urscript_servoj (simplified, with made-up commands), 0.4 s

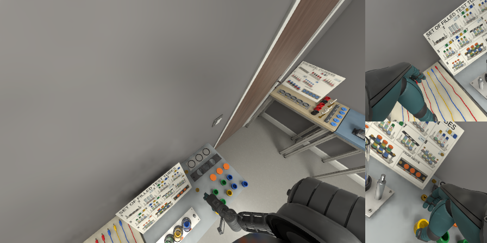R joints -40 28 -37 92 -66 -33 97, 111 -189 69, 0 0 -100, 100 1 0, 49, tips 15 15 124, 23 79 126, 7 79 125, -10 40 66. L joints -14 87 -87 124 -62 -56 134, 82 367 243, 0 0 -100, -100 2 0, 96, tips 15 12 123, 21 -106 124, 4 -106 125, -13 -107 122. Torso joints 704. Base. Camera 217 -43 1057, 45 -34 -83, -60 -80 0
right: servoj([-0.7011, 0.4842, -0.6446, 1.5988, -1.1541, -0.5718, 1.6884])
right: rq_move(124)
right: set_thumb([0.015, 0.015, 0.124])
right: set_index([0.023, 0.079, 0.126])
right: set_middle([0.007, 0.079, 0.125])
right: set_ring([-0.010, 0.040, 0.066])
left: servoj([-0.2357, 1.5268, -1.5135, 2.1691, -1.0760, -0.9822, 2.3381])
left: rq_move(0)
left: set_thumb([0.015, 0.012, 0.123])
left: set_index([0.021, -0.106, 0.124])
left: set_middle([0.004, -0.106, 0.125])
left: set_ring([-0.013, -0.107, 0.122])
set_torso([0.704])
set_base([0.000, 0.000, 0.0000])

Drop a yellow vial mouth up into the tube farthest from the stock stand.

right: servoj([-0.6881, 0.4905, -0.6224, 1.5335, -1.2167, -0.5296, 1.7843])
right: set_index([0.024, 0.079, 0.126])
set_base([0.000, 0.000, -0.0004])
